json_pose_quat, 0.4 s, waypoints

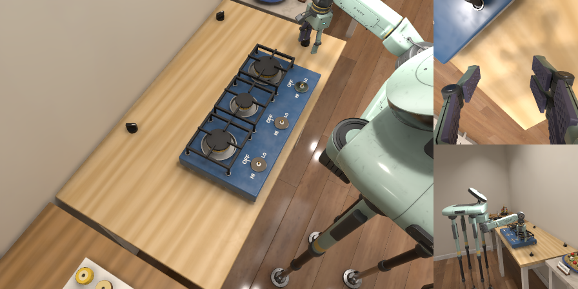R 622 -312 125, 0 1 -100, 94 -34 -1, 64. Base. Camera 138 553 983, 38 -32 -87, -65 -76 0
{"arm": {"position": [0.622, -0.312, 0.125], "rotation": [0.007, -0.818, -0.575, -0.002], "gripper": 0.064}, "base": [0.000, 0.000, 0.000]}

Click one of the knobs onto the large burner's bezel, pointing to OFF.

{"arm": {"position": [0.701, -0.419, 0.064], "rotation": [0.001, -0.768, -0.641, 0.000]}}
